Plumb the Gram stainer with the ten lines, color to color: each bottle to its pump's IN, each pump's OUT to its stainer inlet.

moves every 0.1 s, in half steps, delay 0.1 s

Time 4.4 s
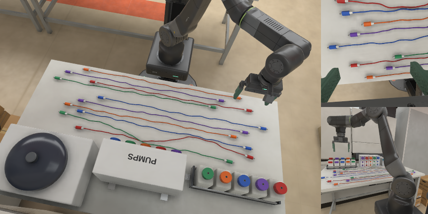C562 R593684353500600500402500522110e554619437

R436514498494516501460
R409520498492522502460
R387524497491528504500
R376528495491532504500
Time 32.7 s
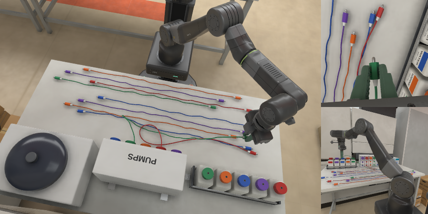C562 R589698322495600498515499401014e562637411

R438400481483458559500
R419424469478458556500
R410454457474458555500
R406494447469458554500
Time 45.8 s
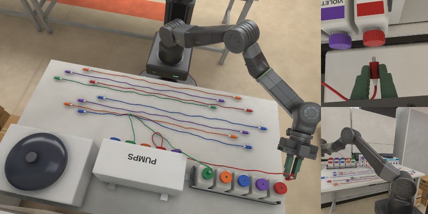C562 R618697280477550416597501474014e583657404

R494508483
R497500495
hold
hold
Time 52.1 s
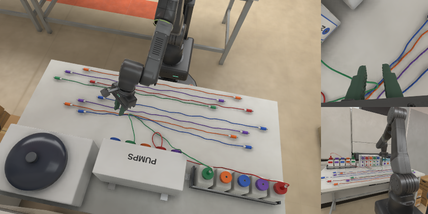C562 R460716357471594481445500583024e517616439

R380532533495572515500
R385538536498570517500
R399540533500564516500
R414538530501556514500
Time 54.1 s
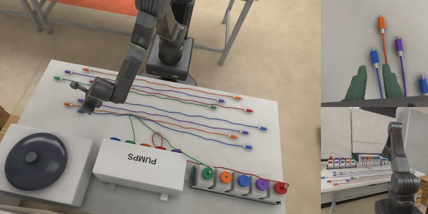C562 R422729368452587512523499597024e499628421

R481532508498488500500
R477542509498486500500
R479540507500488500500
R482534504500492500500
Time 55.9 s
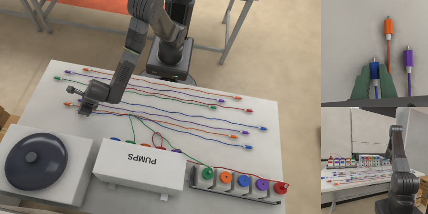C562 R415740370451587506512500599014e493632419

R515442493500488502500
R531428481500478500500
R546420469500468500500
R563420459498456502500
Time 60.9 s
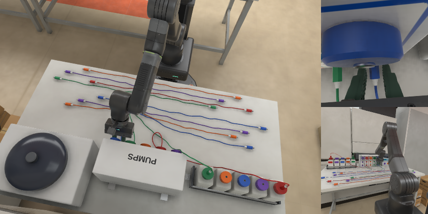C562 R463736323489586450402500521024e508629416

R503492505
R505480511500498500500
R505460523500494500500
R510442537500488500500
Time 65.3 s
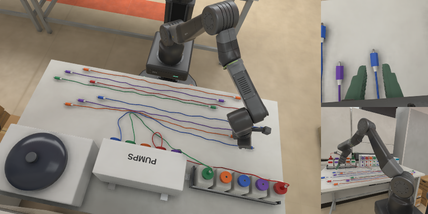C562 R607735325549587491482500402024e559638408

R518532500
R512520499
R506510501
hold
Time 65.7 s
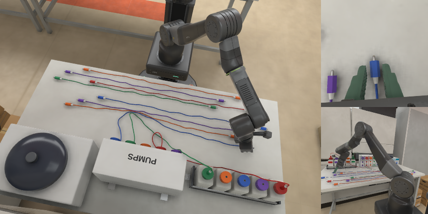C562 R611742324549587492483500401024e561641406

R498500502
R498498502500498498476
hold
R498498500500500500500
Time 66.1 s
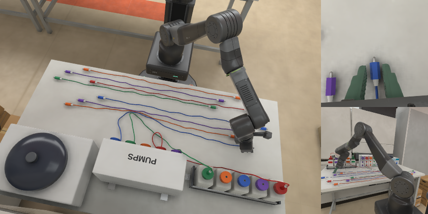C562 R611742324549587492484500401024e561641406

hold
hold
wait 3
R498486502
R498474502
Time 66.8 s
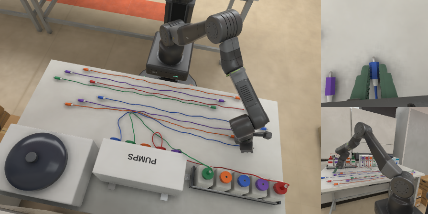C562 R611742324549587492484500401014e561641406

R496456501499496506500
R491444498501490512500
R487438495501480524500
R479440490502470536500
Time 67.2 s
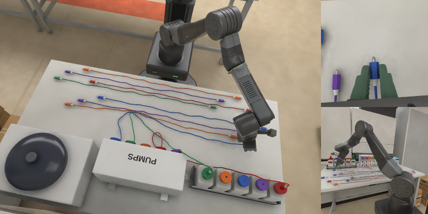C562 R610732324544590495489500401014e561639408

R474444485500462547500
R469446480496456554500
R466446477490454558500
R466446475487454558500
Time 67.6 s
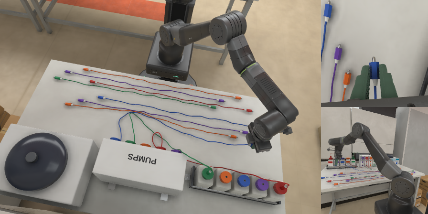C562 R604720320509600501519500402014e569646405

R467446471480454556500
R466444469475454553500
R465446465471454552500
R466450458466454549500
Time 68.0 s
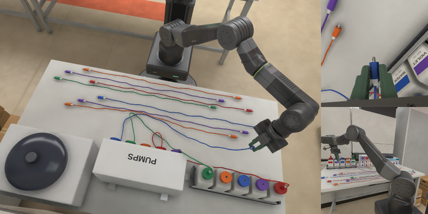C562 R597708313471594482552500414014e575647407

R467454452461454546500
R466456448458454542500
R469464445459456536500
R471472445461458529500
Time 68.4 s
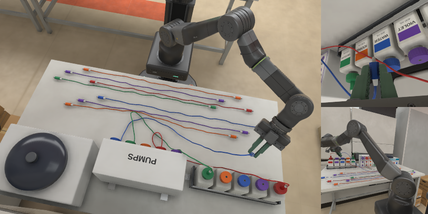C562 R589698302455570445577500436014e572640413

R477486446468468522500
R482500447478478513500
R487514450489488507500
R488516456
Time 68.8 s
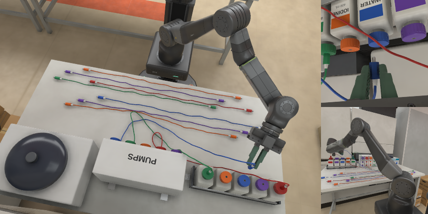C562 R585696289459551424588501453014e569641410

R491514469498498500500
R494508483
R497502495
hold
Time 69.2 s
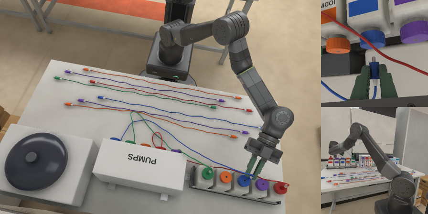C562 R584699283460550423589501454014e569644406

hold
hold
R497508503
R497518503
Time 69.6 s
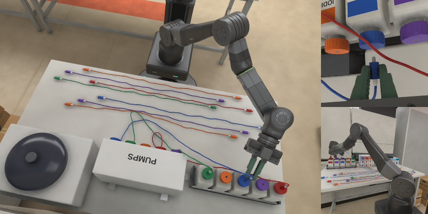C562 R584700283460550423589501454014e569644406

R497520503
R499518504
R498518502
R498520502
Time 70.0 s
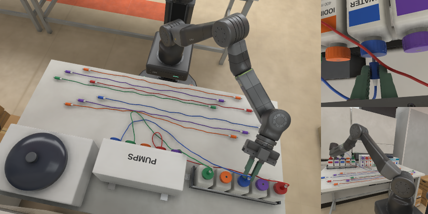C562 R583704283460550423589501454014e569645405

R498526502
R498530502
R498530502
hold
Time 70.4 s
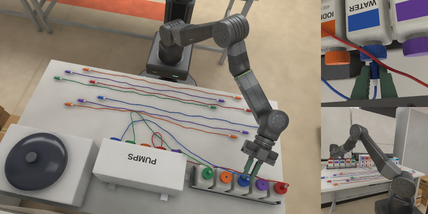C562 R584706283460547422589500454014e569646405

hold
hold
R497510503504500499500
R497500503500500500510
R498498502
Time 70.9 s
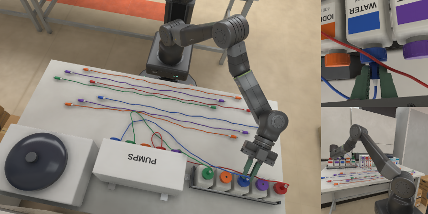C562 R584706283460547421589500454014e569646405

hold
hold
hold
hold
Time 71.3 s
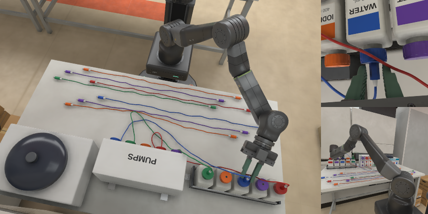C562 R584706283460547422589500454024e569646405

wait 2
R502492510
R507486521
R511480541502504498500
R516474560507512494500
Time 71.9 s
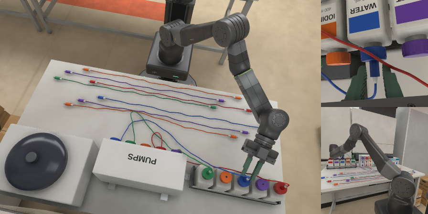C562 R585705286460548422589500454024e569643408

R515472583514524491500
R510478600521536485500
R494486608528550477500
R473492607530558471500
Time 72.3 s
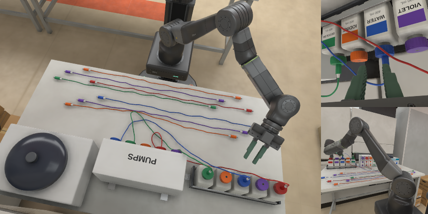C562 R588700305450560438577499436024e572638417

R445502594529560467500
R422508583525562464500
R407512570520562461500
R402514563517562459500
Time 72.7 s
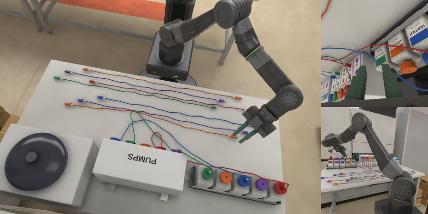C562 R575701324449583475541498409024e564632419

R401514559513562458500
R400512557507562457500
R402510555499562459500
R401510551496564462500
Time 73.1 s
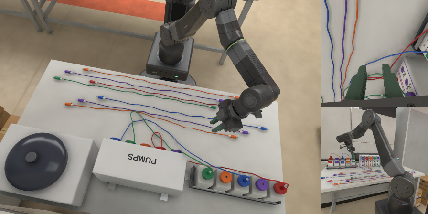C562 R553704336473596500496499400024e548624425

R399510543493566469500
R396510538492568475500
R393512534490570482500
R390510529489572488500
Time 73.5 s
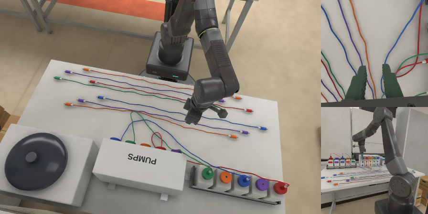C562 R531707345497600502447500415024e534618433

R387510528490572490500
R387510528490572492500
R387510528488572494500
R387512528487574495500
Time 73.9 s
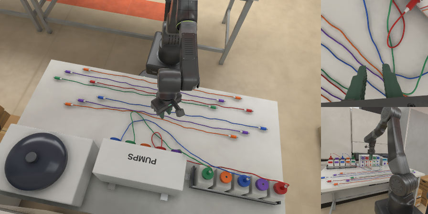C562 R506710351503600493410500456024e525616439

R385512528485574497500
R383510526486572501500
R383510526486572503500
R383510526485572505500
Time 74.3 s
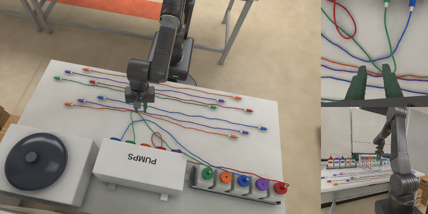C562 R480712357498598482401500511024e518615442

R381510529485572507500
R381510529488572509500
R381510529490574510500
R382512531491574512500
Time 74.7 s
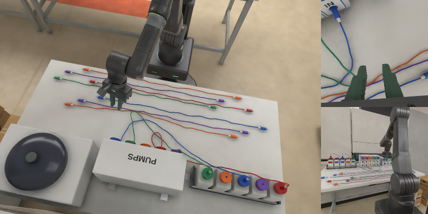C562 R454715363482596477422500562024e512616442

R382518533491572514500
R387524534493572514500
R391532535495572515500
R395538536498570517500
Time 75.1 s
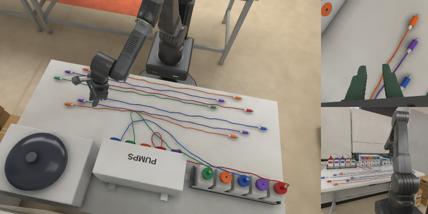C562 R428720370463592487467500594024e503620435

R407540533499564515500
R421536530499554513500
R444524523500540510500
R467514516502524508500
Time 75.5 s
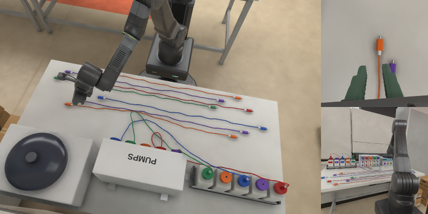C562 R409728377453588505512500599024e492628427

R487504507501512506500
R498500502500504502500
hold
hold
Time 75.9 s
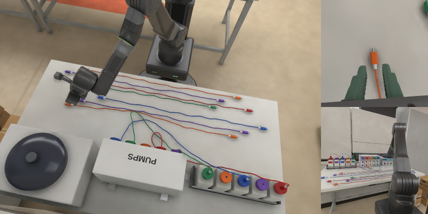C562 R406729378451587510520500598024e491629425

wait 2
R504498499
hold
R504498501
hold
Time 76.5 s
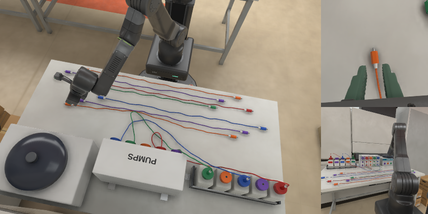C562 R406729378451587510520500598024e491629425

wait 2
R497508503500498500500
R491520504500496500500
R483534506500496500500
R477542507500494500500
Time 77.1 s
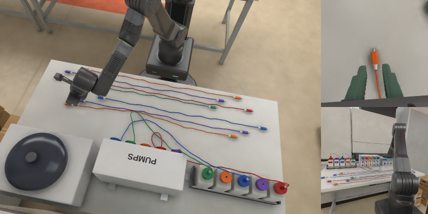C562 R405732379451587509518500598024e490630425

R477540507
R482532504500496502500
R490520502
R497512503
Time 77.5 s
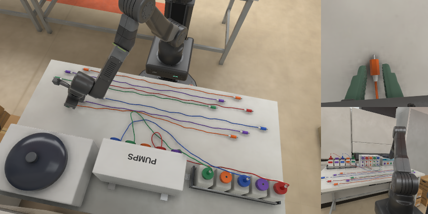C562 R400741380451587508515499599024e484635421

R498502502
hold
R502498500498500500476
R502498500
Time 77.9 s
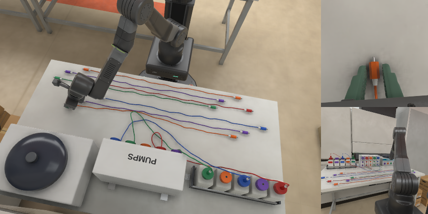C562 R399742380450587508515500599024e483635421

hold
hold
hold
hold
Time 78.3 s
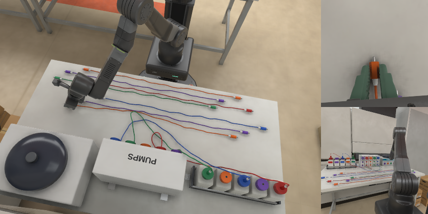C562 R399742380450587507515500599014e483635421

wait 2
R502488502
R504474501
R510456498500498500500
R519442492500492500500
R537430483500484500500
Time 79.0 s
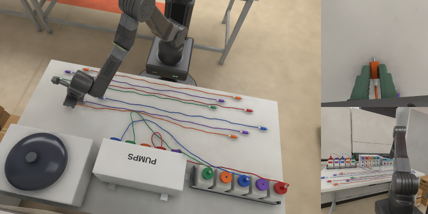C562 R400737379450587507514500599014e485633423

R555422473500476500500
R574422463502468500500
R586428456500464500500
R596440452500460500500
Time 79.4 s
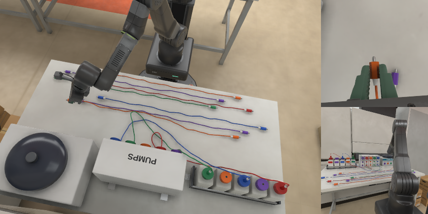C562 R413719372450586497493500600014e500622432

R601456448500460500500
R607476447500460500500
R611490446500460500500
R612498444500460500500
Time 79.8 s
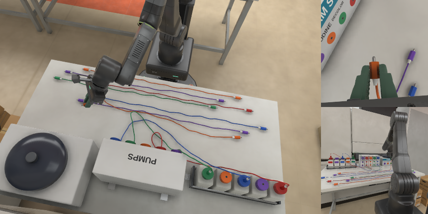C562 R436711360453586482463499593014e512617437

R614504443498460500500
R616506443498460498500
R617506445500460498500
R614506443500460500500
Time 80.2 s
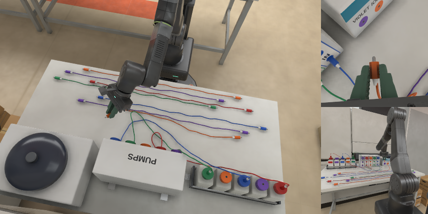C562 R458712349459586470440499580014e518616438

R615506445500460500500
R607512449500460498500
R596520452498460498500
R572538457498460498500
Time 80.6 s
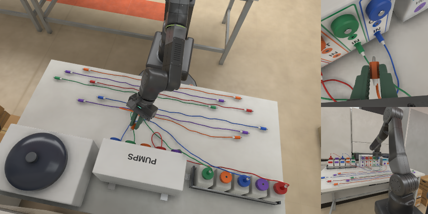C562 R483714337470586459419499558014e524616436

R547556465500460500500
R522570472500464500500
R507572478500470498500
R499560480500478498500
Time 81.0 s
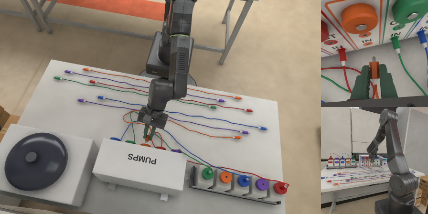C562 R495728328484586451404499529014e524622425

R496542482498486500500
R497524486
R498512492500498500500
R499504496
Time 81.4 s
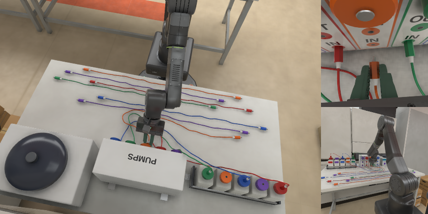C562 R494736324489585449402500520014e523625419

hold
hold
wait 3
R498498502
hold
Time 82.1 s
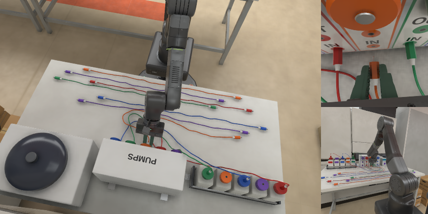C562 R494737323489586449402500520014e523625419

R498498502
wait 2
R498498492
R498498482
R498500480
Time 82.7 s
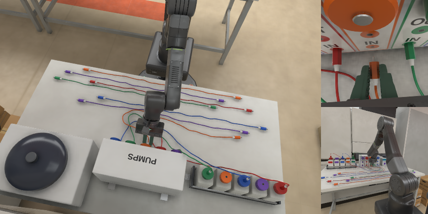C562 R493736322489586449402500520014e522626417

R496500482
R496498482
R496498482
R495498479
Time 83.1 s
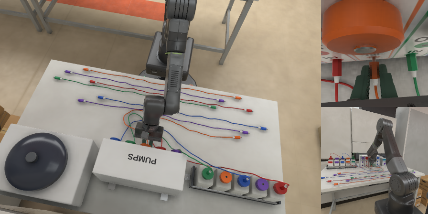C562 R493737319489586450402500520014e522627415

R495498477
hold
hold
R499498494496500501500
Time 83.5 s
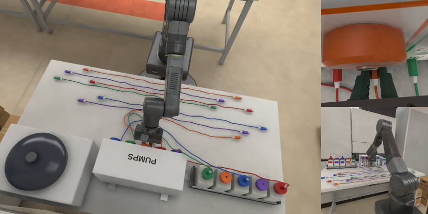C562 R492737317490587451402500520014e522629414

R500498500500500500510
R500498502
hold
hold
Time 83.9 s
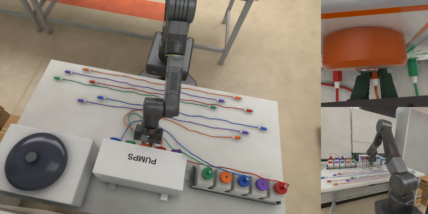C562 R492737317490587452402500520014e522628414

hold
hold
hold
hold
